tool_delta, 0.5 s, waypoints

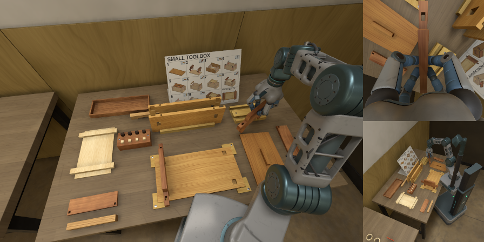R 360 576 487, 0 100 0, 10 0 99, 24, tips 0 -22 156, 21 0 156, 0 21 157, -22 0 157. Base. Head 22 54. Camera 1543, 0 81 59, 100 0 0

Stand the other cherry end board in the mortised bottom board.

R550361500501499431485t500523487i464500475m500463474r537500475 B500500500
